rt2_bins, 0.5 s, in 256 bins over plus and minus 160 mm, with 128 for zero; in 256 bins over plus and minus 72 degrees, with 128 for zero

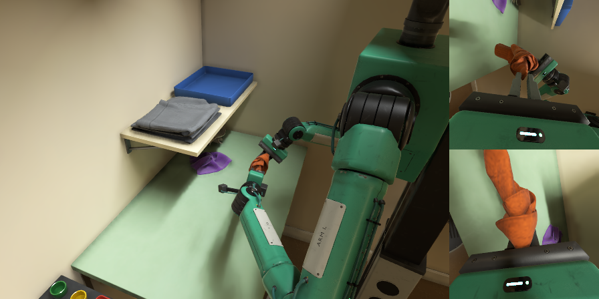R 438 -40 237, 49 37 -79, 83 7 55, 14. L 381 77 285, 26 -93 -27, -5 -30 95, 14. Base. Camera 63 836 953, 43 -71 -56, -85 -53 2

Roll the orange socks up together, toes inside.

0 128 128 128 128 128 128 228 128 128 128 128 127 128 247 128 128 128
